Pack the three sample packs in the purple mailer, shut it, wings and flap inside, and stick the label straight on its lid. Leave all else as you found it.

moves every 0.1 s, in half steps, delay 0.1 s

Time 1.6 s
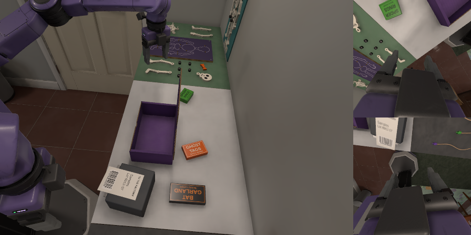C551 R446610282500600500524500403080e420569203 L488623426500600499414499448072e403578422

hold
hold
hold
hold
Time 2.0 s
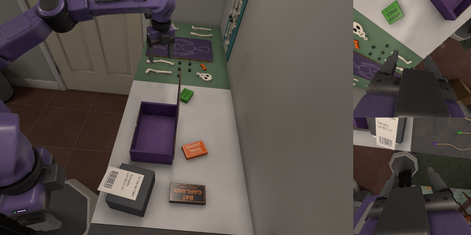C551 R446610282500600500524500403080e420569203 L491624428500600500409500458072e408581418

L500502500500500500500
hold
hold
R500504498
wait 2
R500504500
hold
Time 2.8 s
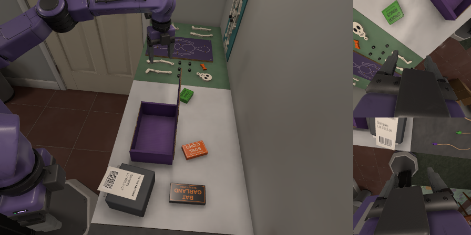C551 R446611282500600500524500403080e420569203 L491624428500600500409500458072e408581418

hold
B501500500
B510500500
B526500500
B542500500
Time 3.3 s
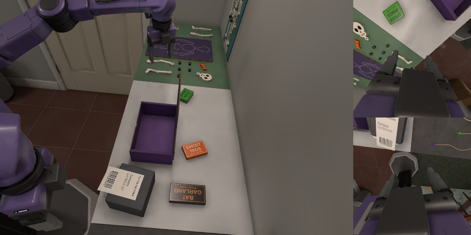C551 R448610282501600500525500403080e421569204 L492623429501600500409501458072e409581418

B552500500
B556500500
B553500500
B542500500
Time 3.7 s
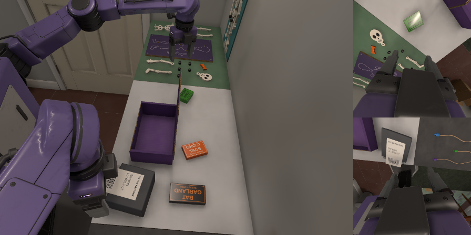C551 R470611290499600499525499403080e440569208 L515626436500600500409499458072e428581422

B526500500
L480474465
hold
L478494493
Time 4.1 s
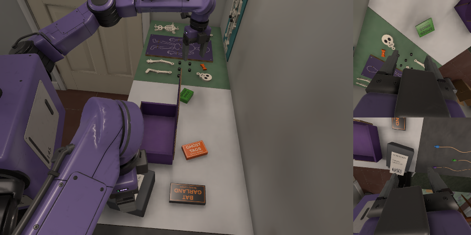C551 R479611290499600500525501403080e449573207 L524624436500600500409500458072e437578427

L492506504
hold
hold
hold
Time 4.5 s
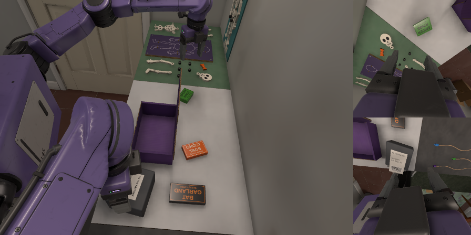C551 R478611290500600500525500403080e449572208 L523624436500600500409500458072e438578426

hold
hold
L494500492
hold
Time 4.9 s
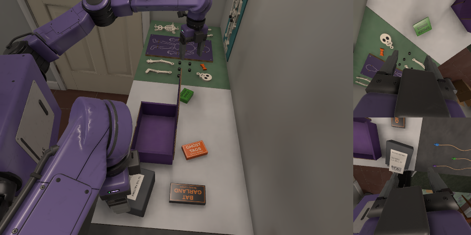C551 R477611290500600500525500403080e449573207 L522623436500600500409501458072e437578426

hold
hold
R497500490
R496506494 L494502492
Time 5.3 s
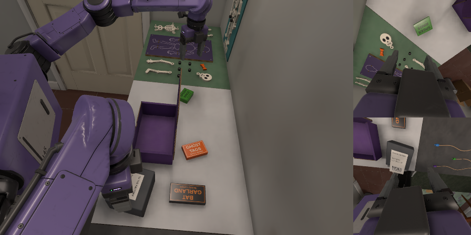C551 R478611291500600500525500403080e449573207 L522624437500600500409500458072e437578427

R498516498e520478535 L496514496e514532495
R498534498e520496535 L494532498e514550495
R498552496e520514533 L494552496e514568495
R498568494e520526531 L494566496e512578497
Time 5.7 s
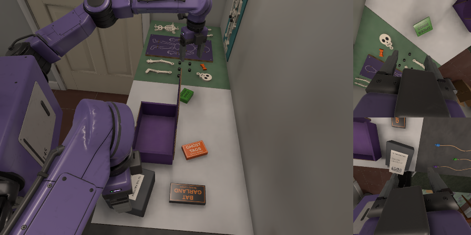C551 R478613291500600500525500403080e449574207 L522627437500600500409500458072e437579427

R498572492e520530531 L496570494e512580497
R498568494e520528531 L496568496e512580497
R498560494e518526533 L494562496e514578495
R498554494e516524533 L494554496e514578493
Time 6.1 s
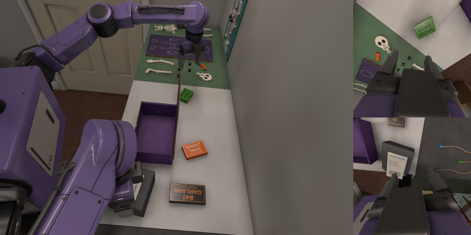C551 R478624291500600500525500403080e449583207 L522637436500600500409500458072e437588427

R498544494e516520535 L494544496e515572491
Re516502533
hold
R498506494
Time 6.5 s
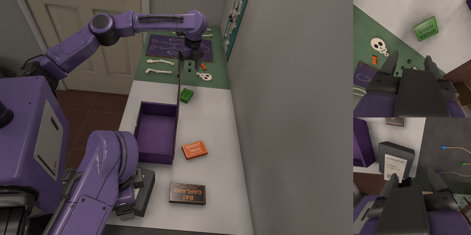C551 R478630291500600500525500403080e449591207 L522643436500600500409500458072e437597427

hold
hold
hold
hold
R526522503508512502500 L495510482500520500500
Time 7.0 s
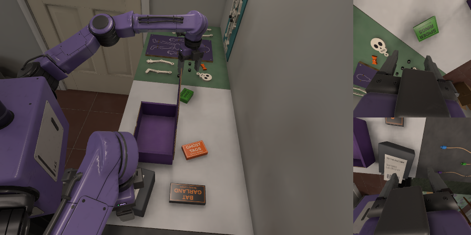C551 R478630291500600500525500403080e449592207 L522644437500600500409500458072e437597427

R557540513512522507500 L496518470500542500500
R593558521511530513500 L496528456500560500500
R615566522505528516500 L497532452500568500500
R627566519495522522500e592470603 L495534450500572500500
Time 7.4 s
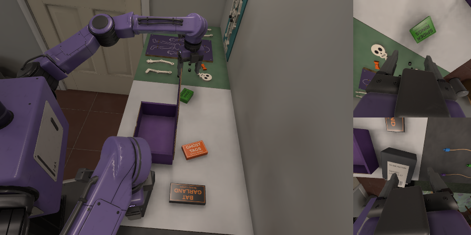C551 R484634293497600504517505402080e452593209 L522645434500600500404500472072e437598427

R631564517487516523500e603470626 L493532450500574500500
R633568527485514513500e603480634 L493532448500574500500
R626572541488514499500 L495532448500572500500
R607572554495516482500 L495530452500568500500e512538507
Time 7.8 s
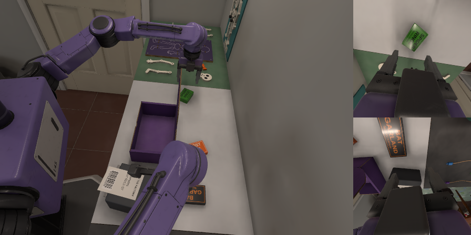C551 R503644296485599501506502400080e464591220 L522650426500600500401500510072e436600429

R583566557500518470500 L494528456500562500500
R554546543504514470500 L494520468500544500500
hold
hold
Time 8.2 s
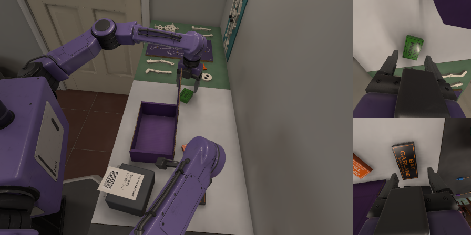C551 R518654305495600499497499400080e472591231 L522655420500600500410500543072e437603430

hold
R500502498
hold
hold
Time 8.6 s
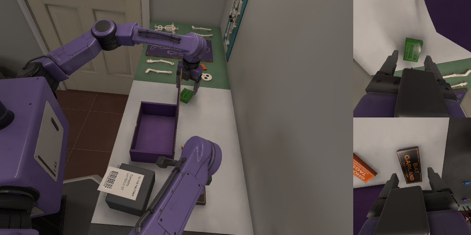C551 R520655306500600500496500400080e472591231 L521655419500600500412500547072e437603430

hold
R496502494 L496500496
R496502492 L494500494
hold
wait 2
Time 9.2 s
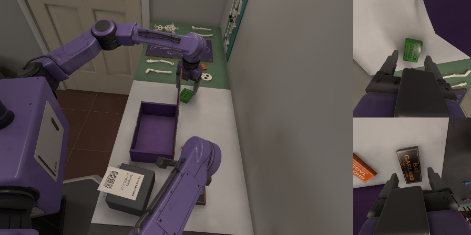C551 R519655306500600501496501400080e472591231 L521655419500600500411500547072e437603430

hold
R500528496
R500552496
R500570496e530520536
R500568496e530522536 L498500496
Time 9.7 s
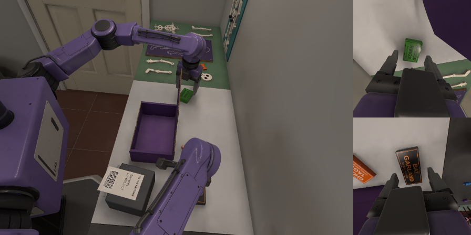C551 R519657306500600500496500400080e472592231 L521655419500600500411500547072e437603430

R498550496
hold
R498512496
hold
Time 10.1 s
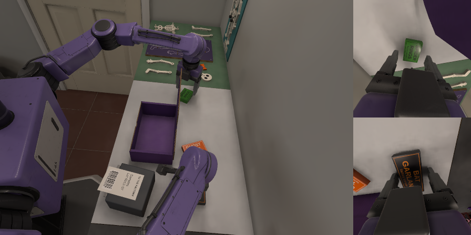C551 R520666306500600500496500400080e474596231 L521655419500600500411500547072e437603430

hold
hold
R498502494500502500474
hold
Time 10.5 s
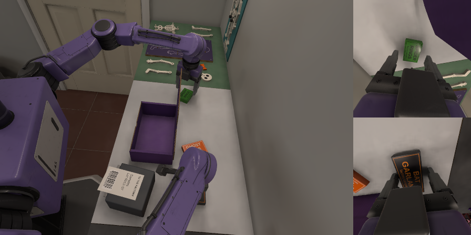C551 R520666306500600500496500400080e474596231 L521655419500600500411500547072e437603430

hold
R498502496500500500495
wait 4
R498496496
R496468494
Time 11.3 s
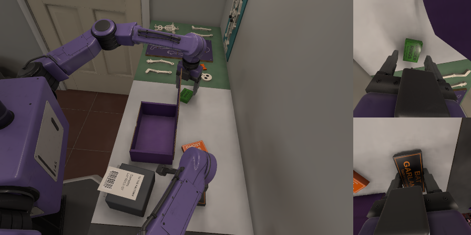C551 R519666306500600500495500400057e474596231 L521655419500600500411500547072e437603430

R491434487504500502500
R474404471510500507500e480470495
R452390455515498511500e468476470
R423394452519498515500e458480456
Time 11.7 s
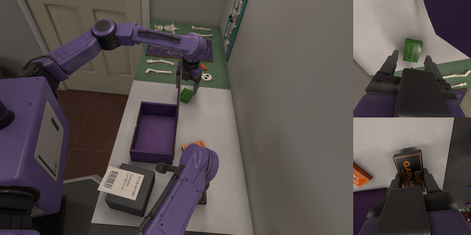C551 R519659305499600502495502400057e472593229 L521655419500600500411500547072e437603430

R398406462517498515500e456480460
R376432493e467472482
R364456527504500506500
R363476555498502502500
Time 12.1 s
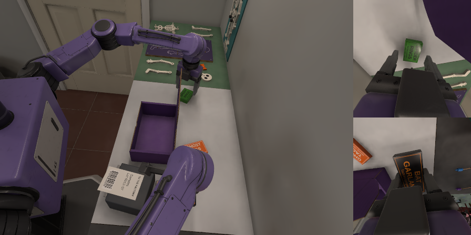C551 R506644300493599511496511401057e463593218 L521655418500600500411500547072e437603430

R366486573494502500500
R383494592492502498500e521422599
R406498611492502496500e533418632
R443504629492502496500e543426663
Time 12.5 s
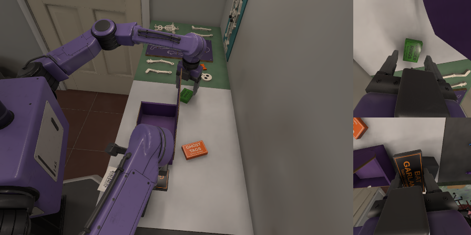C551 R486640310493599509495509401057e460586221 L521655419500600500411500547072e437603430

R476508643492502496500e548438687
R510512647494500494500e549458699
R530516650494500494500e545478703
R544516649496500494500e537498702
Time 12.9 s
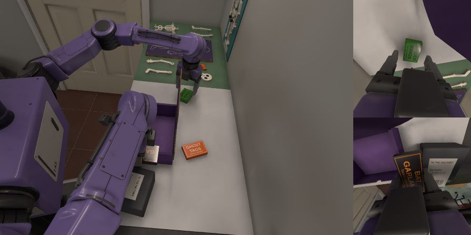C551 R480640327495600505494504400057e465576241 L521655419500600500411500547072e437603430

R546518645496500494500e527514700
R543516629496498494500e518526683
R536514606
R522510569498498496500
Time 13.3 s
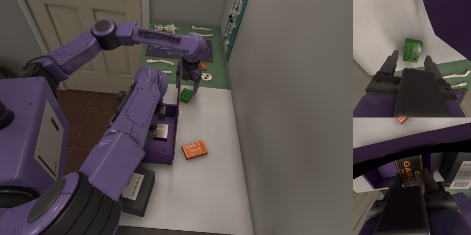C551 R488642352498600501494501400057e470576265 L521655419500600500411500547072e437603430

hold
hold
hold
hold
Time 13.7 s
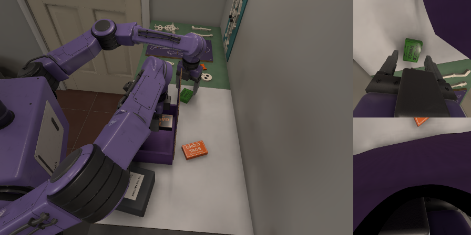C551 R491643361500600500495500400057e470578275 L521655419500600500411500547072e437603430

hold
R500538498 L498524498
R500572498 L498546500
R500604498e525548549 L498564500
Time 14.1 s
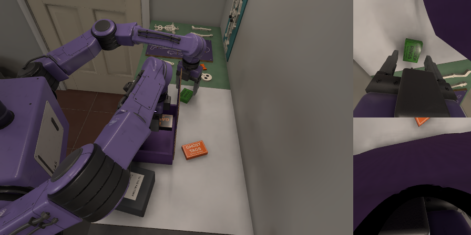C551 R491645362500600500495500400057e470578275 L521656419500600500411500547072e437603430

R502614498e527554548 L498566502
R500600498e524552545 L498548500
R498580496e518544545
R498548496
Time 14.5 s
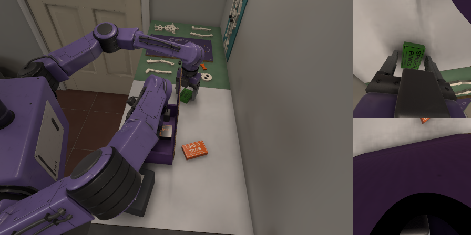C551 R491661362499600500495500400057e474583277 L521666419500600500411500547072e437607431

R498526494
hold
hold
hold
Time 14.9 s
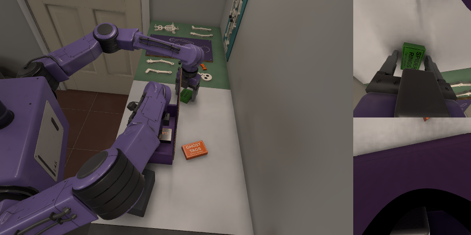C551 R491665362500600500495500400057e475585278 L521666419500600500411500547072e437607431

hold
R498502496500502500538 L498500496500500500475
hold
hold
hold
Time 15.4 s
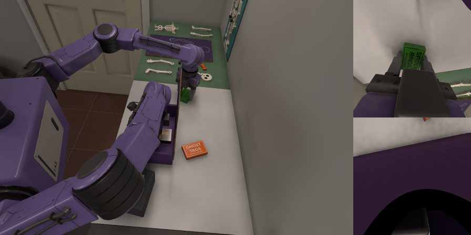C551 R491665362500600500495500400093e475585278 L521666419500600500411500547050e437608431

R498482496
R498448494 L496500496500500500497
R498410494500498498500e479480521 L494482498500498500500
R499378490e473470517 L488450501500494500500
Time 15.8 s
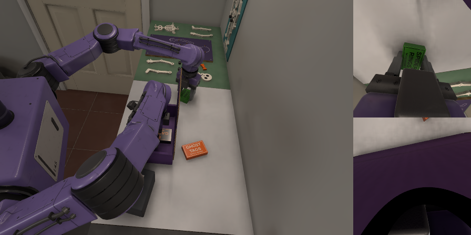C551 R491664362499600500495500400094e475584278 L521666419500600500411500546049e437608431

R496380468504488494500e477466489 L471428510500480500500
R494402428509472484500e483468443 L445426523498460500500
R490438389511454477500e492478395 L422438528496442500500
R489466363514442469500e494496361 L407450523494432502500
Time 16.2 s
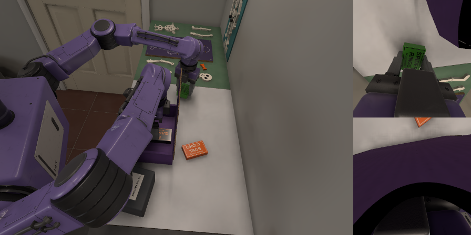C551 R491646359502600502500502400094e471578271 L518658421500600500408500539049e434603433

R486480351514436467500e493516343 L400452501494426502500
R486488347516434465500e485538333 L397448470494424504500
R490490345516432465500e475560330 L397442440496422504500
R496492348516432467500e465582334 L400438418496422504500
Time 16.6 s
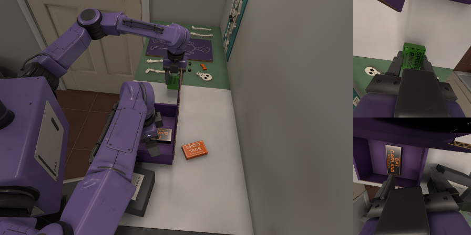C551 R489641339517598513531507405094e469579243 L504650423501600497400501504049e421598441

R518496355514430473500e462602352 L411442403498422504500
R545498368511428481500 L424450396498422504500
R578504390509430490500 L444464391498422504500
R609506416504434502500 L462478388500422504500e497462478
